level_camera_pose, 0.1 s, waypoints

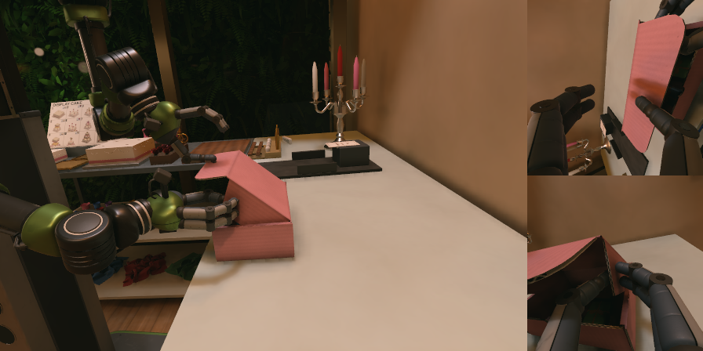R -82 213 496, 98 8 21, 19 16 -97, 3, tips 0 -9 145, 12 9 146, -12 13 146. L -114 112 606, 90 44 -4, -44 90 1, 56, tips 0 37 145, 12 -36 146, -12 -36 147. Base. Camera 331, -3 31 95, 100 8 0
R479553374598508521519516403003t500500500i500500500m500500500 L471528402590544496456590501056t500500500i500500500m500500500 B500500500

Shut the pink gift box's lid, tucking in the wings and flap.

R475553373597508521520515403016t500489499i500509500m500508500 L471528402590544497456590501057t500501500
